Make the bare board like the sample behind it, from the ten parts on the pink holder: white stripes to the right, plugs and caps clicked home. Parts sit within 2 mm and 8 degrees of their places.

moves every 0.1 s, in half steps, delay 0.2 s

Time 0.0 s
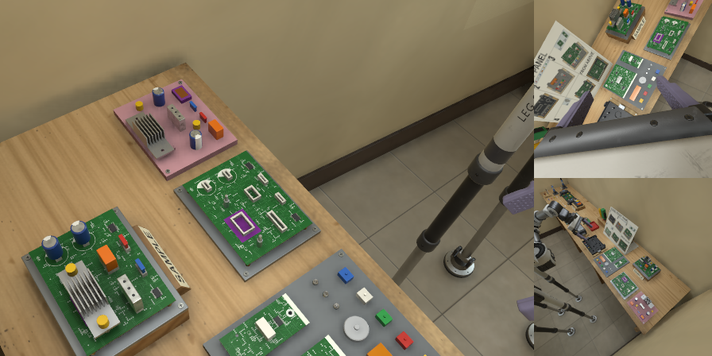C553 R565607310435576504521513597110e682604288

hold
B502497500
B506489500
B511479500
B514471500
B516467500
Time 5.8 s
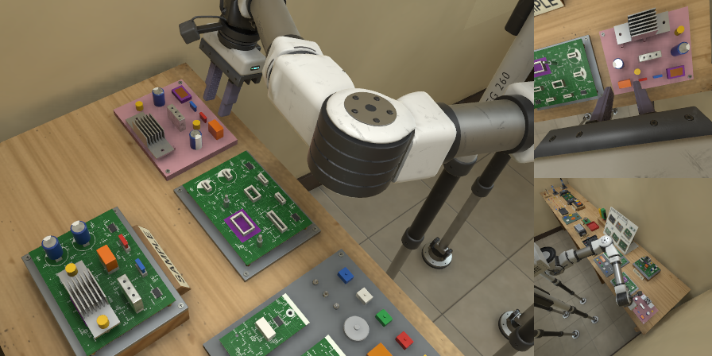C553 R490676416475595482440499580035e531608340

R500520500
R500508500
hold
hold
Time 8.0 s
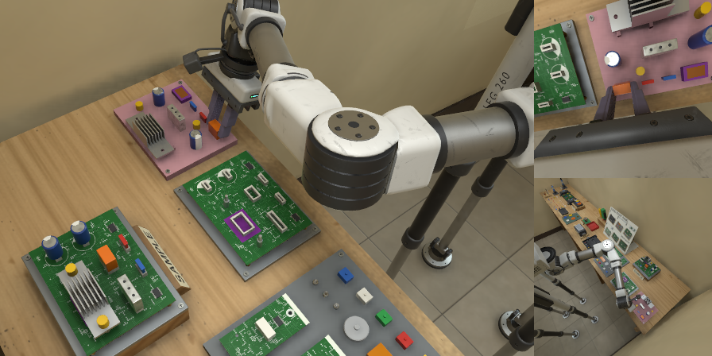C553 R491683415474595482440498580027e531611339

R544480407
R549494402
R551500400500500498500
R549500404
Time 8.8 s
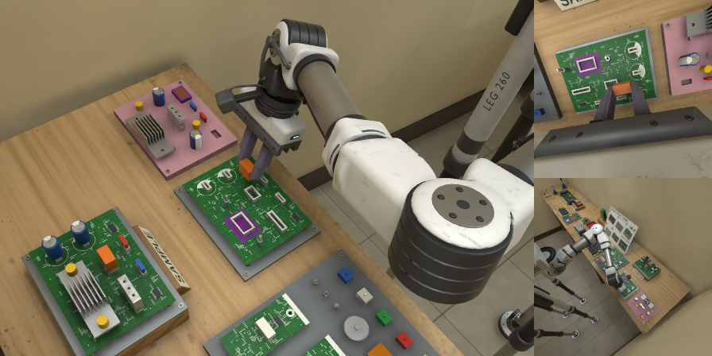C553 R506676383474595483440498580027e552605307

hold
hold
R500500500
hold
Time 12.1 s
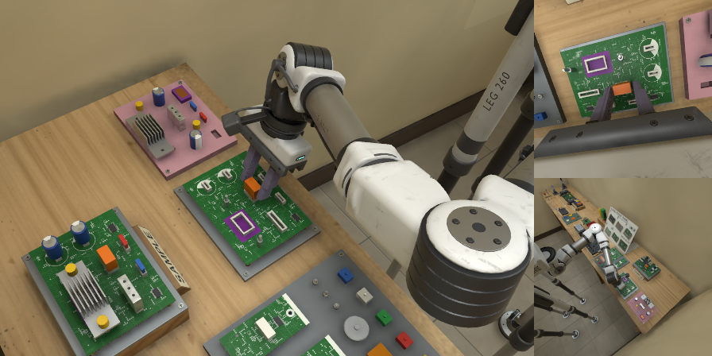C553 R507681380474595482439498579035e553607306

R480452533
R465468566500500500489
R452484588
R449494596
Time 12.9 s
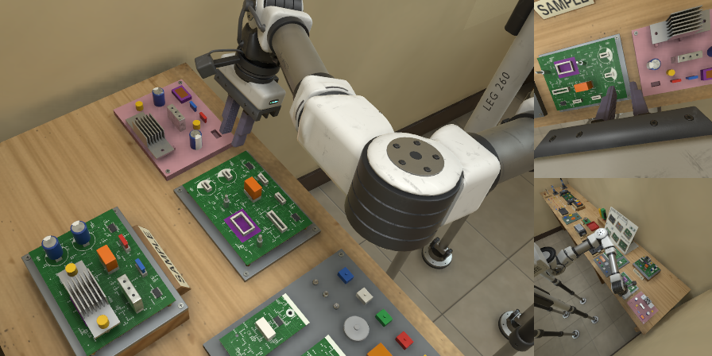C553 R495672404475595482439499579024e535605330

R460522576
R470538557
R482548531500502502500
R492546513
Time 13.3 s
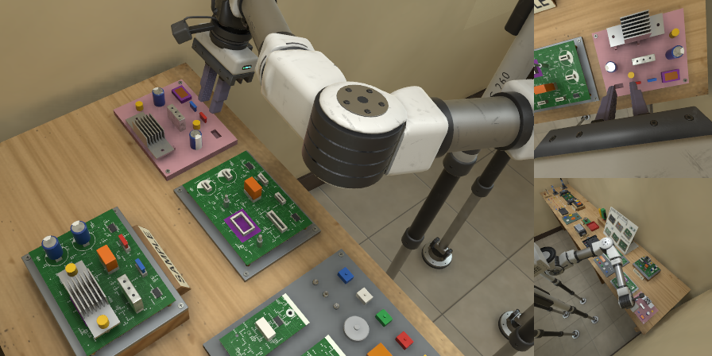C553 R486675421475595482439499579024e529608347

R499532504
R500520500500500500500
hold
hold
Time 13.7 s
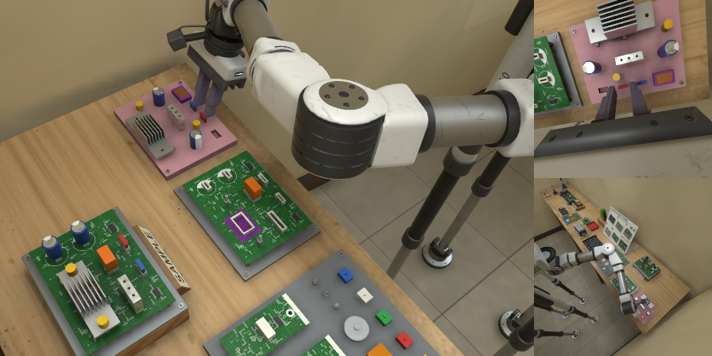C553 R484683424474595482440498580024e528612349

hold
R500512500
R500524500
R500524500
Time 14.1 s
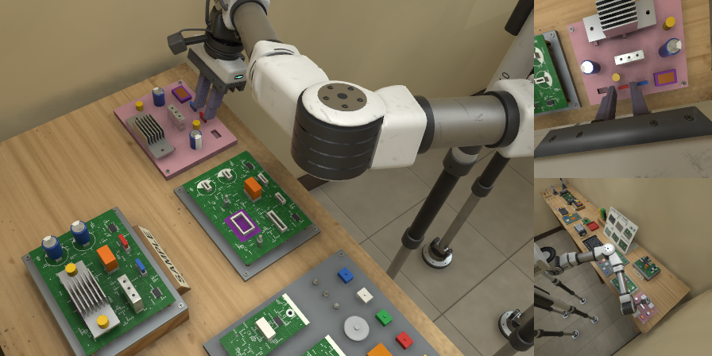C553 R484684424474595482440499580024e528613349

R500514500
R500506500
hold
hold
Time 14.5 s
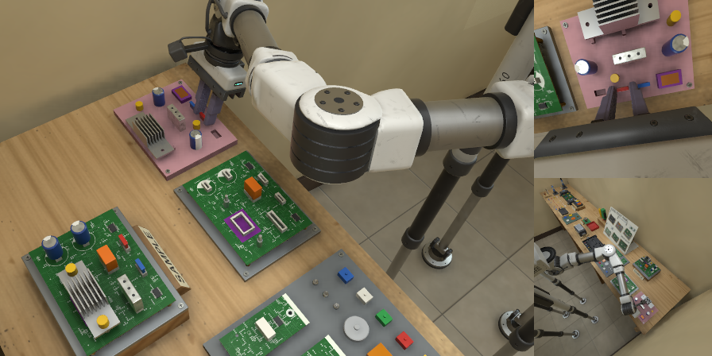C553 R484688424474595482440499580024e527615350

R500502500500500500484
hold
hold
hold
hold
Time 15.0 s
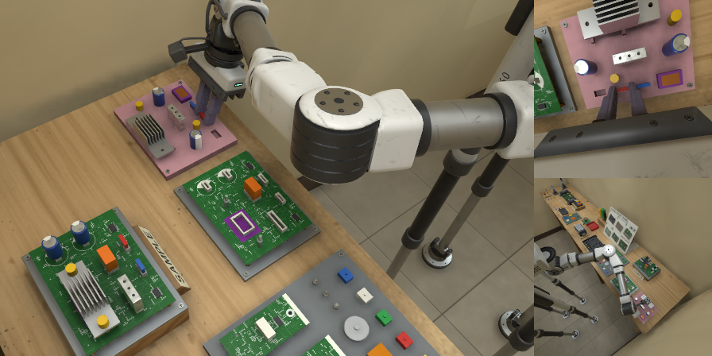C553 R484688424474595482440499580018e527615350

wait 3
R500478500
R505456493
R522446471
R543456444
R556474425
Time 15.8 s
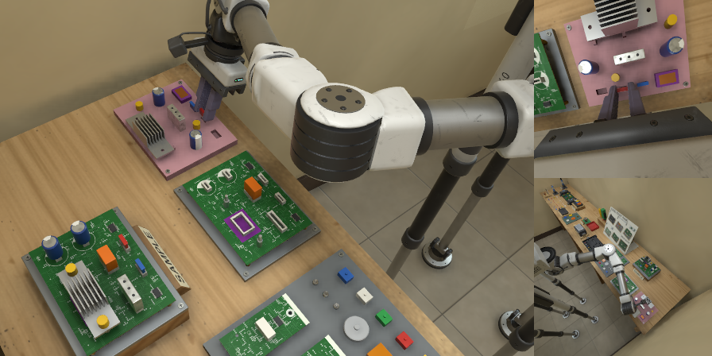C553 R485682423474595482440499580018e528611347

R561490419
R563498416
R565500416
R565500416e553496416
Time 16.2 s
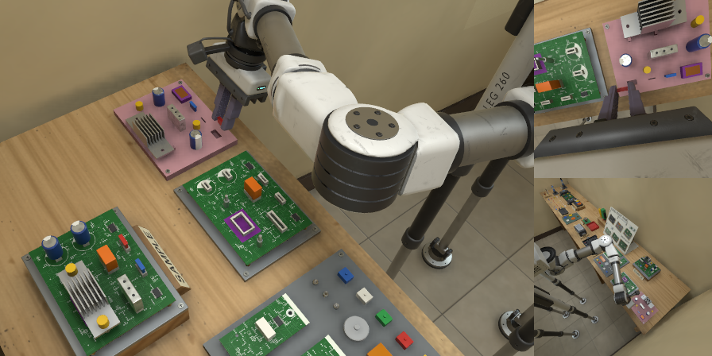C553 R497678406474595482440498580018e536606329

R562500421
R548504439
R531506459
R515510480
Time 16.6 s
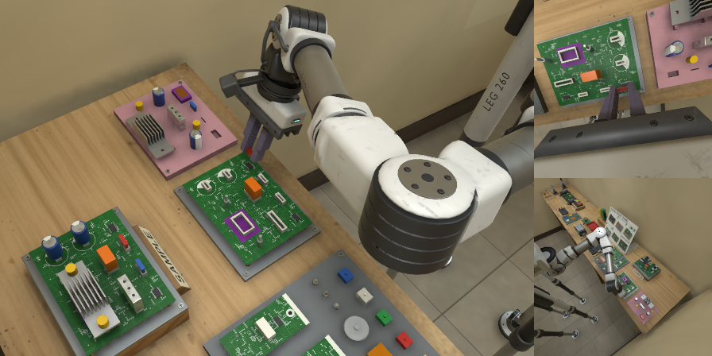C553 R509678390474595482440498580018e546605314

R505510491
R502508498
hold
hold
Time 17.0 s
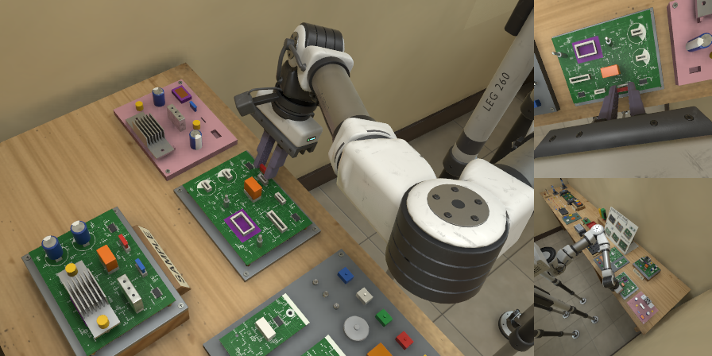C553 R511679387474595482440499580018e548606311

hold
R498504500
R498508500
R500510500
R500510500
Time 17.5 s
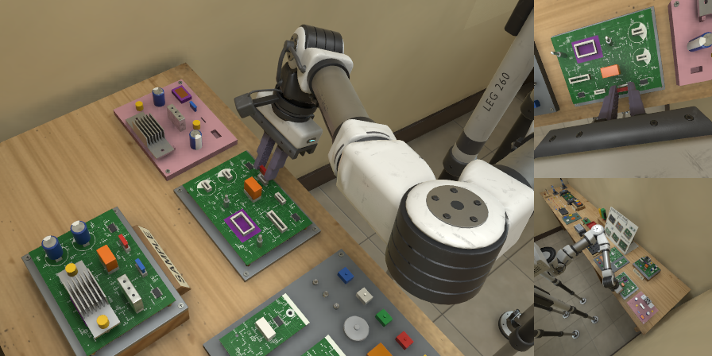C553 R511680387474595482440499580018e548606311

R502514500
R502518498
R502526498501500496500
R501532496
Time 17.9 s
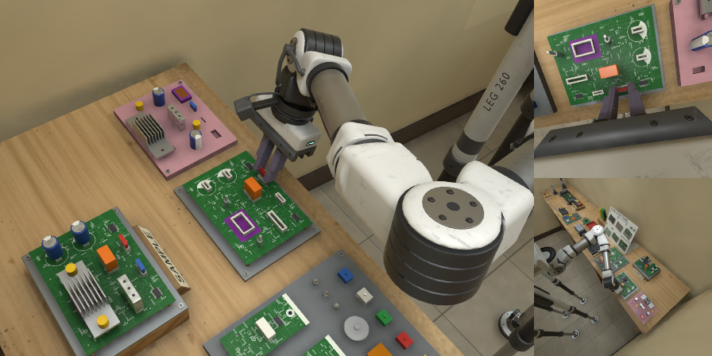C553 R511682387473595482440498580018e548607311

R503530495
hold
R504526497501498494500
hold
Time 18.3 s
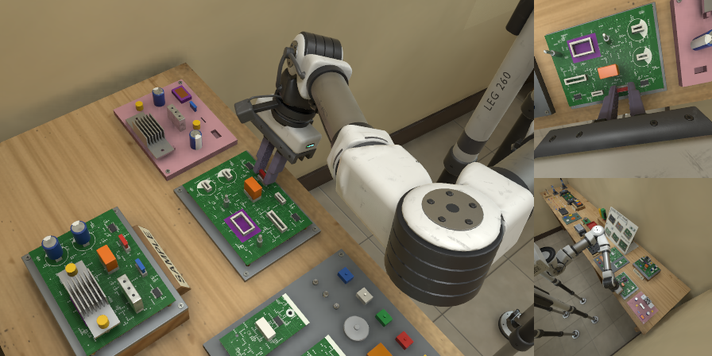C553 R511683387473595482440498580018e548608311

hold
R502516498500500498500
R500506500
R500502500500500500500
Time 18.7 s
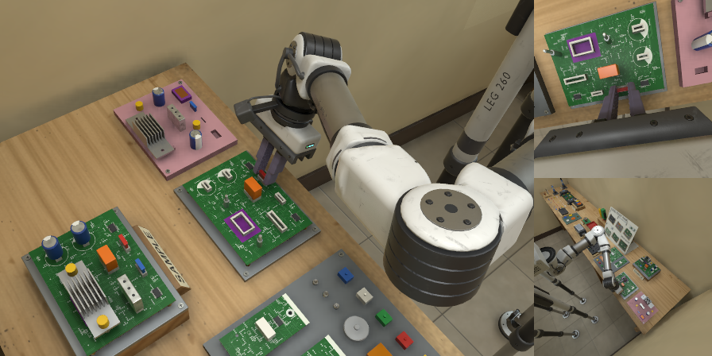C553 R511683387474595482439499579018e548608312

R500498500
hold
hold
R500498500500500500510
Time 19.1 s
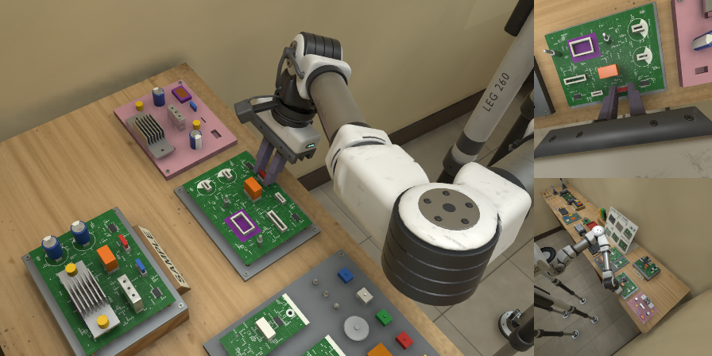C553 R511683387474595482439499580018e548608312

R500500500500500500506
hold
hold
hold
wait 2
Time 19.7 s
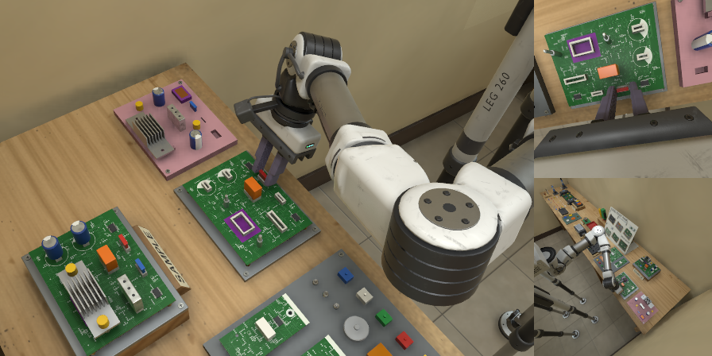C553 R511683387474595482439499580024e548608312

hold
R498474502
R491452509
R471452536
R451470565
R437486584
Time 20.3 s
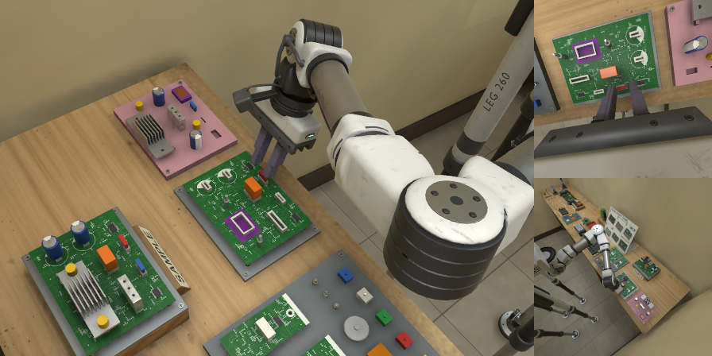C553 R509676390474595482439499579024e546604314

R434496588
R434502588
R432502588
R432502588
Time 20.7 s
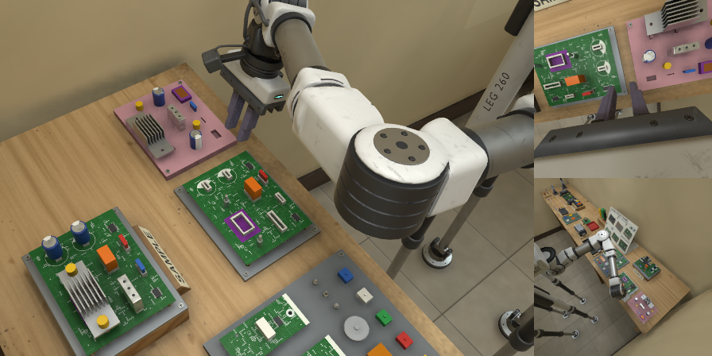C553 R494674410475595482439499579024e535605332

R434504588
R442514577
R452526563
R469540539
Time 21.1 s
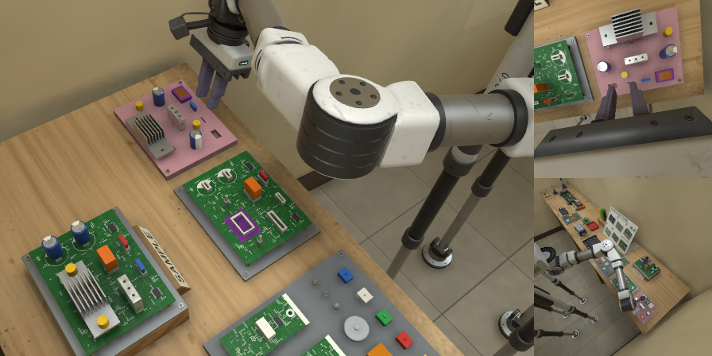C553 R483675425475595482439499579024e528608351

R485544520
R495534505
R498522500
hold
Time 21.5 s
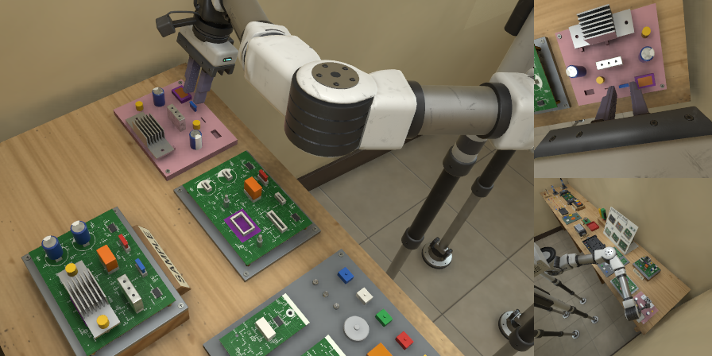C553 R479683431475595482439499579024e526613357

hold
hold
R500512500
R500524500
R502524500
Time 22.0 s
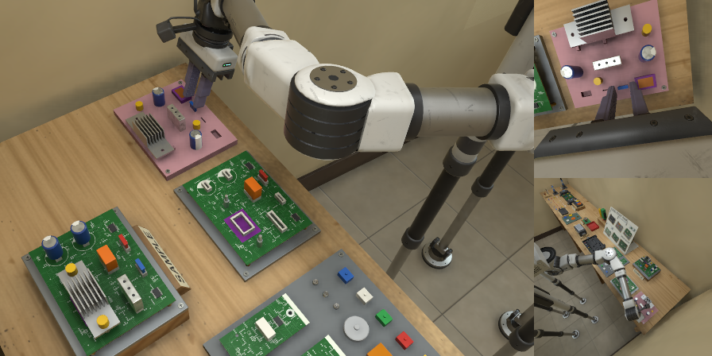C553 R479684431474595482439499579024e526614357

R502516500
hold
hold
hold
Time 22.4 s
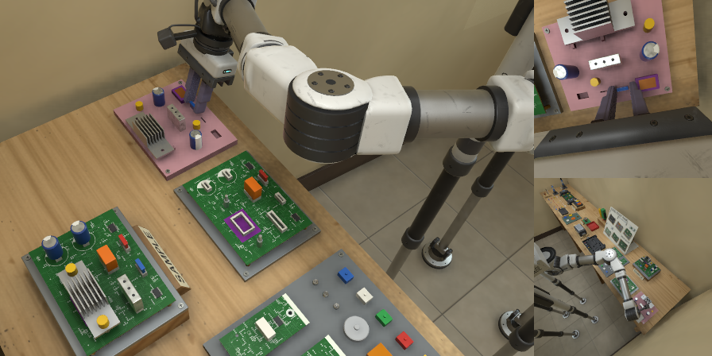C553 R479688431474595482439499579024e526616358

R500500500500500500484
hold
R500502500
hold
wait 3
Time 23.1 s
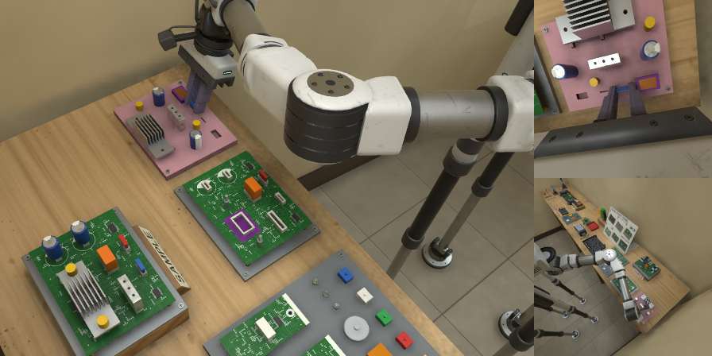C553 R479688431474595482439499579018e526616358

hold
R502476498
R505450491
R520434469
R539442446
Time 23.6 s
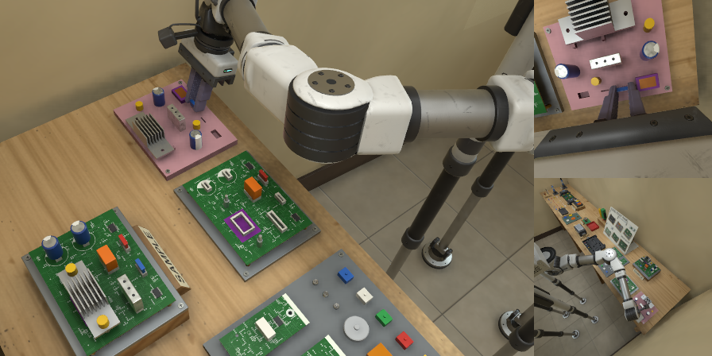C553 R480682430474595482439499580018e526613356

R554464428
R561484419
R567498416500500498500
R567500414
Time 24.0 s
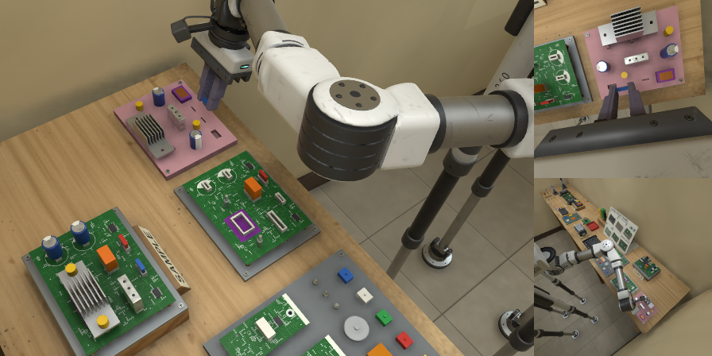C553 R491675415474595482440498580018e531607341

R567500414
R567500414
R567500414
R565500414
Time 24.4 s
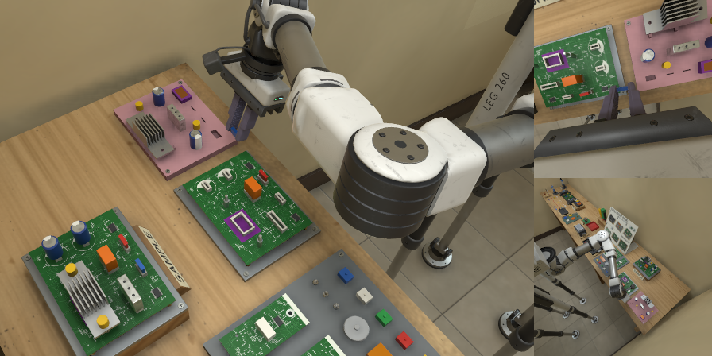C553 R503675399474595482440498580018e540604323

R563500416
R560504423
R545516445
R526526468
